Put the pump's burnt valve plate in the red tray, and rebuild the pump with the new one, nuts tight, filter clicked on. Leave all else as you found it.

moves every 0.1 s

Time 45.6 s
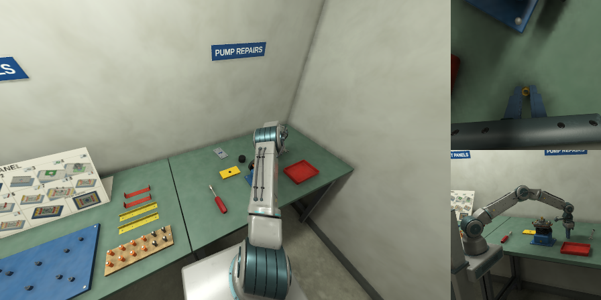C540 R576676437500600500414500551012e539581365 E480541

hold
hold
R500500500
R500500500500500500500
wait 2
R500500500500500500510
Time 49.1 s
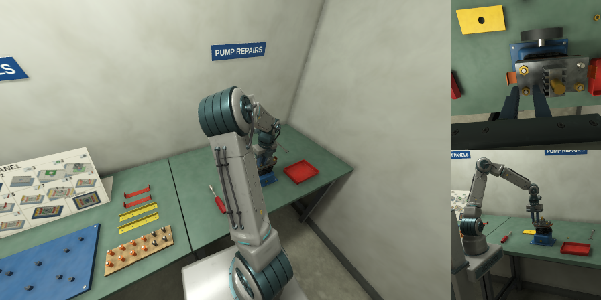C540 R543637388500600500590500544021e500535325 E480541

R500500500
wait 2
R500500500500499500500
R500500500500497500500
hold
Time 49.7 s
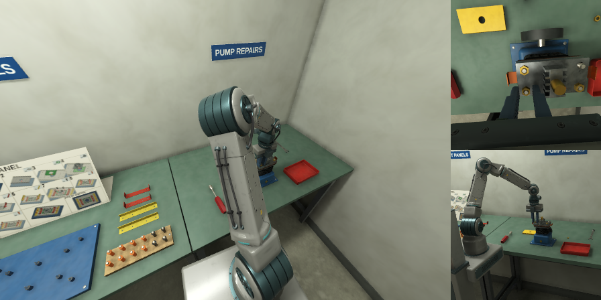C540 R543637388500600500589500546021e500535325 E480541

hold
R500499500500500500479
hold
hold
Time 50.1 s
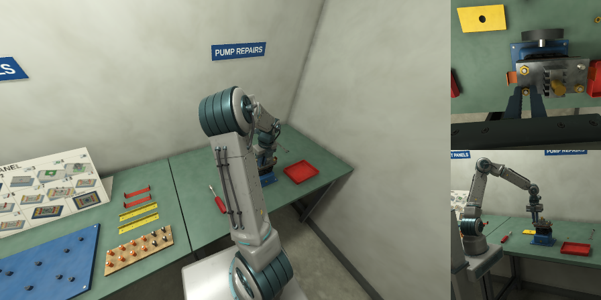C540 R543637388500600500589500546012e500535325 E480541

hold
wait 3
R500500500500475500500
R500500500500451500500
R500500500500438500500
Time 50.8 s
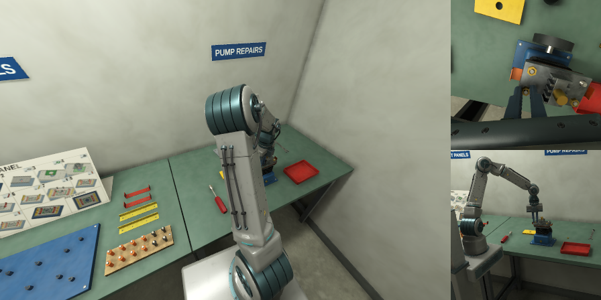C540 R543637388500600500562500579012e503533324 E480541

R500500500500438501500
R499500500499437501500
R499500500499437501500
R499500500499437501500e514496496
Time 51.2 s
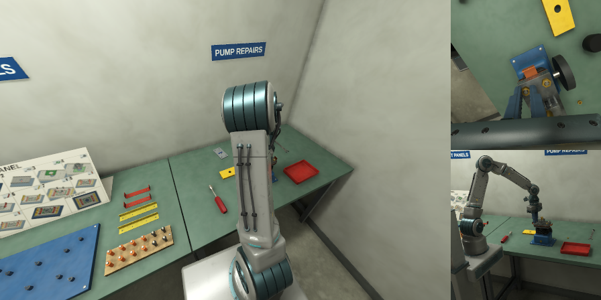C540 R543637388500600500479500598012e511530322 E480541

R499500500499437501500
R499500500499437501500
R499500500499437501500
R499500500499437501500
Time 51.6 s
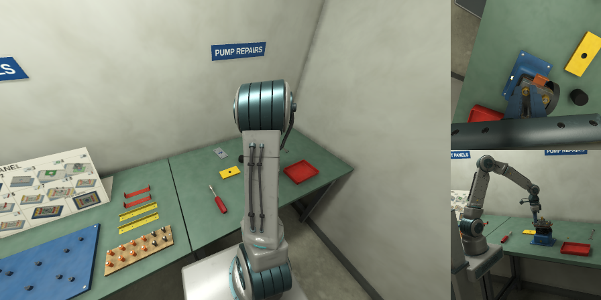C540 R543637388500600500411500546012e517529320 E480541

R499500500500437501500
R499500500500438501500
R499500499500438501500
R499500500499437500500
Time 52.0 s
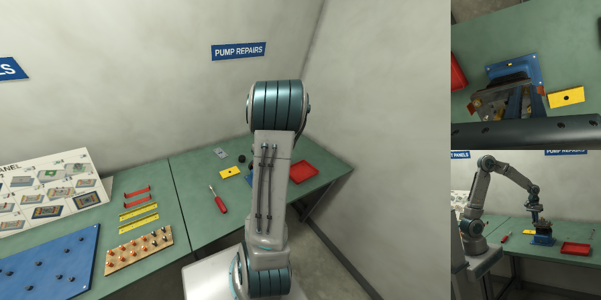C540 R543637388500600500407500462012e523528318 E480541

R499500500499437500500
R499500500499437501500
R499500500500437501500
R499500500500437501500
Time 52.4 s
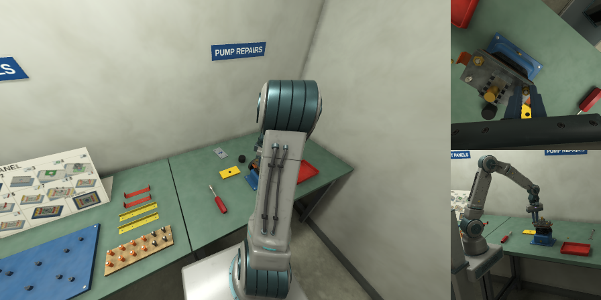C540 R543636388500600500470500405012e527527318 E480541

R499500500500439501500
R499500500500451501500
R499500500500465500500
R499500500500482500500
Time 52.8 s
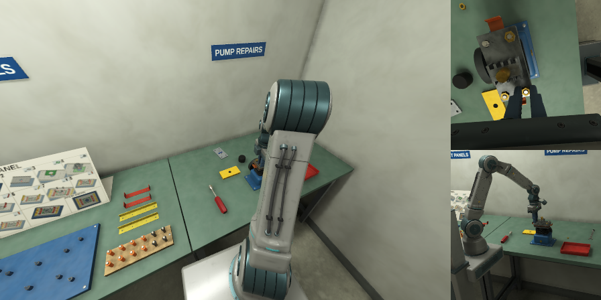C540 R543636387500600500532500405012e530527317 E480541

R499500500500493500510
R499500500500499500509
R500500500500505500500
R501500500500525500500
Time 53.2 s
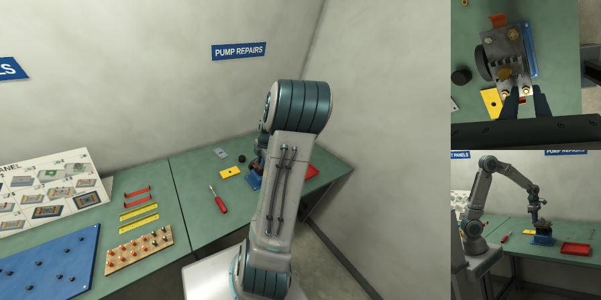C540 R543636387500600500529500404022e531527317 E480541

R501500500500547500500e489500503
R500500500500560500500
R500500500500563500500
R500500500500563500500
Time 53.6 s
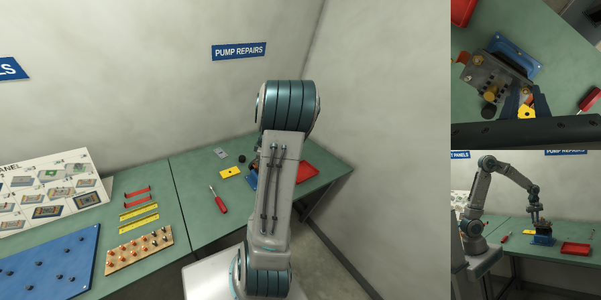C540 R543637387500600500450500413021e527527318 E480541

R500500500500563500500
R500500500500563499500
R500500500500563499500
R500500500501563500500
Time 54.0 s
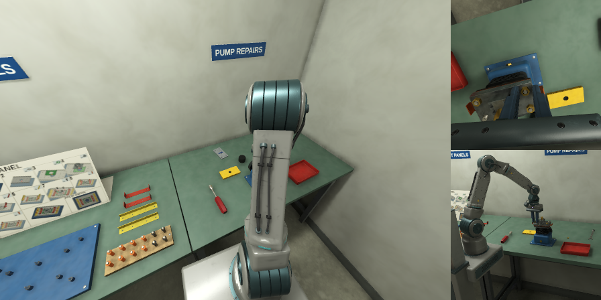C540 R543637388500600500402500483021e522528319 E480541

R500500500501563500500
R501500500500563500500
R500500500500563500500
R500500500500563499500
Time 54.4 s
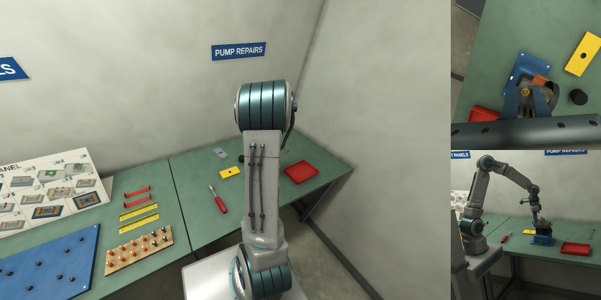C540 R543637387500600500424500565021e518529320 E480541

R500500499500563499500
R500500500500562500500
R500500500501562500500e482505505
R500500500501563499500
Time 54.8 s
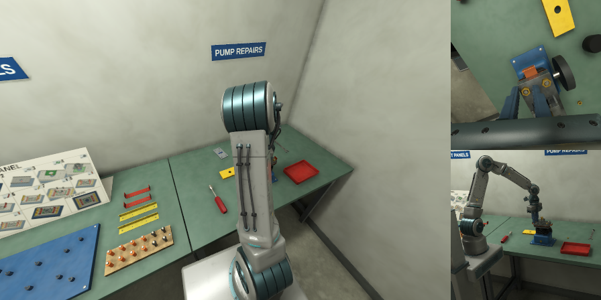C540 R543637388500600500500500600021e511530322 E480541

R500500500500563499500
R500500500500563500500
R501500500501563500500
R500500500501563499500
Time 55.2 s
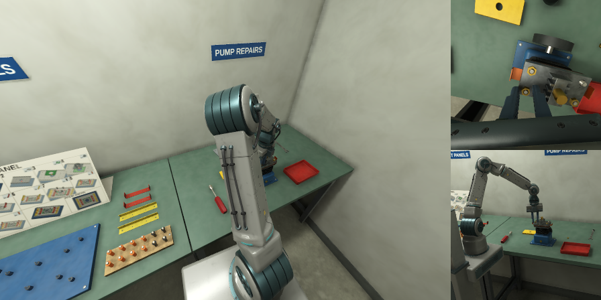C540 R543637388500600500577500563021e503533324 E480541

R500500500500562499500
R500500500500561499500
R500500500501557500500
R500499500501537500500
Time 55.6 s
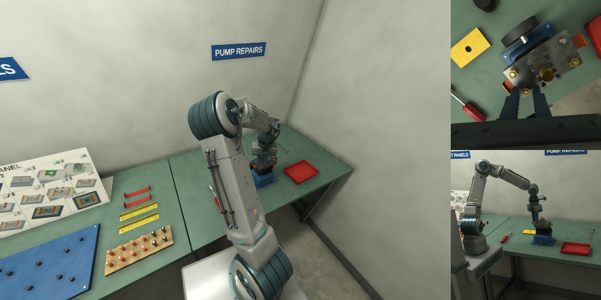C540 R543637388500600500599500487021e494538327 E480541

R500500500500515500500
hold
hold
hold
R500499500500500500479
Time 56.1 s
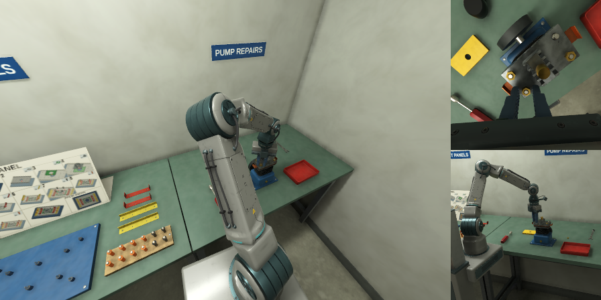C540 R543637388500600500598500482021e493539328 E480541

hold
R500500500
hold
R500500500500487500500
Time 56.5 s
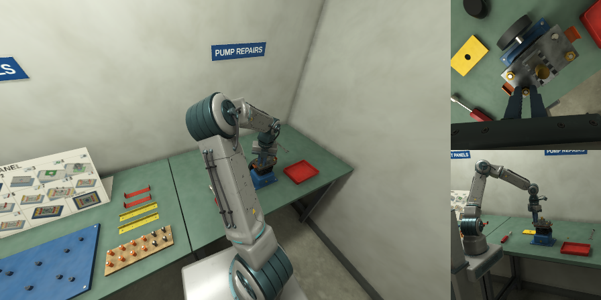C540 R543637388500600500598500483012e493539328 E480541

R500500500500464500500
R500500500500445501500
R500500500499438501500
R500500500499437501500
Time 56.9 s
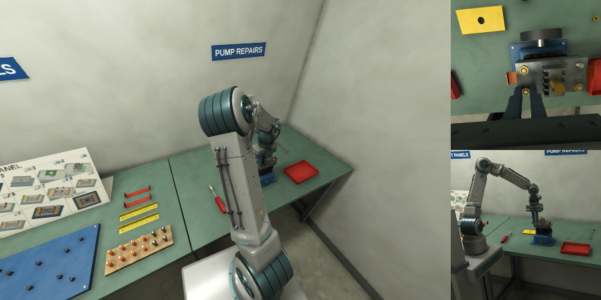C540 R543637388500600500584500554012e500535325 E480541

R500500500499437501500
R500500500499437501500
R500501500499437501500
R500501500499437501500
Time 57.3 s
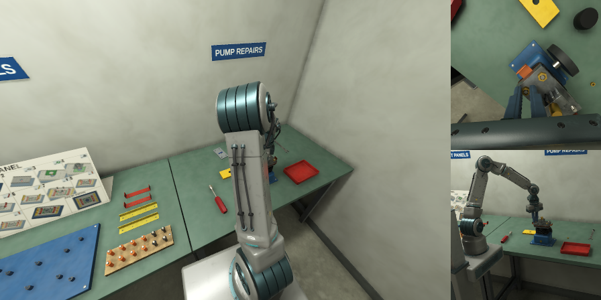C540 R543636388501600500512500599012e509531322 E480541

R500501500499437501500
R500501500499437501500
R499501500499438501500e512497497
R499501500499438501500
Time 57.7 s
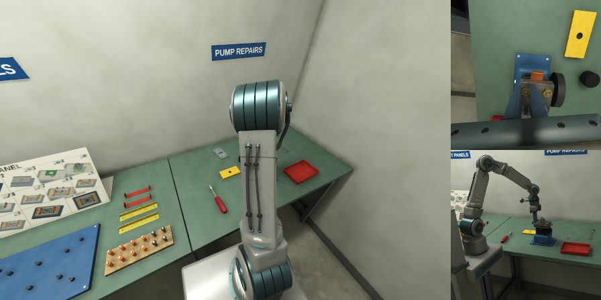C540 R543636388500600500432500573012e515529320 E480541

R499501500499437500500
R499501500499437501500
R499501500499437501500
R499501500499437501500
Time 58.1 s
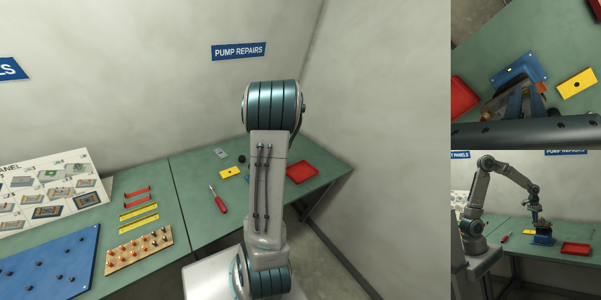C540 R543636388500600500400500494012e521528319 E480541

R499501500500437501500
R499501500500437501500
R499501500500437501500
R499501500499437501500
